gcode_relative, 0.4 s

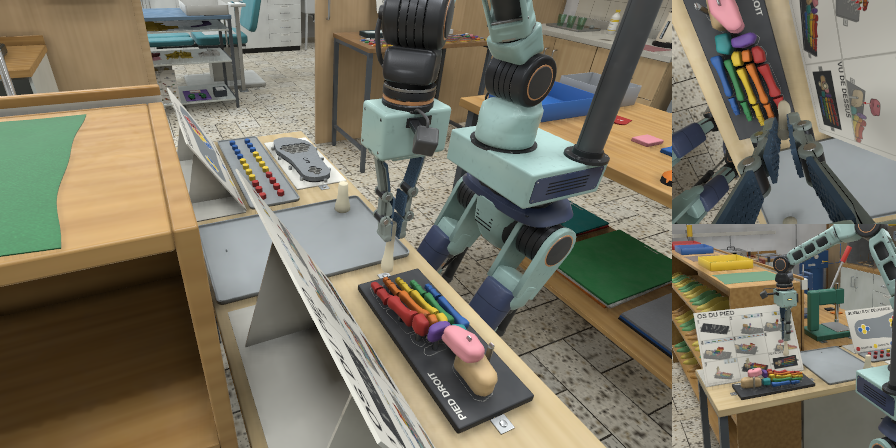R 473 255 1046, 0 -1 -100, 100 0 0, 11. Base. Camera 764 697 1389, -34 -76 -55, -92 39 3

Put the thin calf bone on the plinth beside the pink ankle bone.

G91 G1 X-49.1 Y96.7 Z0.8 A0.0 B0.0 C0.0 S0.1
